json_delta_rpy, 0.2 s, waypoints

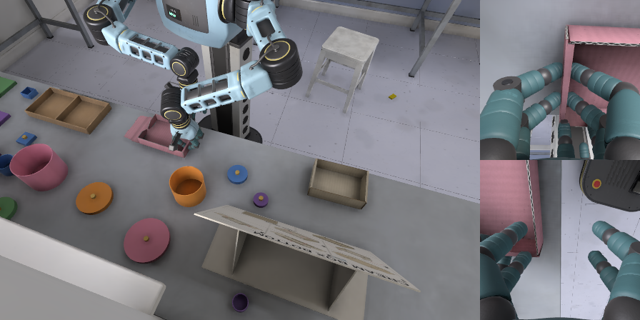R 307 160 45, 4 3 -100, -97 -25 -4, 65, tips 18 -41 131, 19 41 131, -19 41 131, -19 -42 131. L 391 207 23, -18 -5 -98, 26 -97 0, 0, tips 18 14 128, 19 -3 128, -19 -4 129, -19 12 129. Base. Camera 790 680 781, -47 -32 -82, -56 83 -1

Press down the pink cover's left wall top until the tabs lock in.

{"right": {"position": {"x": 0.2, "y": -1.3, "z": -5.2}, "rotation": {"roll": -1.7, "pitch": 2.1, "yaw": -0.7}, "grip": 0.51, "thumb": {"thumb_x": 0.0, "thumb_y": 6.0, "thumb_z": 0.0}, "index": {"index_x": 0.0, "index_y": -6.0, "index_z": 0.0}, "middle": {"middle_x": 0.0, "middle_y": -6.0, "middle_z": 0.0}, "ring": {"ring_x": 0.0, "ring_y": 7.0, "ring_z": 1.0}}, "left": {"position": {"x": -0.3, "y": -0.4, "z": -4.2}, "rotation": {"roll": 0.0, "pitch": -0.4, "yaw": 0.1}, "thumb": {"thumb_x": 0.0, "thumb_y": -11.0, "thumb_z": -4.0}, "index": {"index_x": 0.0, "index_y": 17.0, "index_z": -11.0}, "middle": {"middle_x": 0.0, "middle_y": 20.0, "middle_z": -12.0}, "ring": {"ring_x": 0.0, "ring_y": -19.0, "ring_z": -10.0}}, "base": {"forward": 0.2, "left": -0.6, "turn_left": 0.0}}
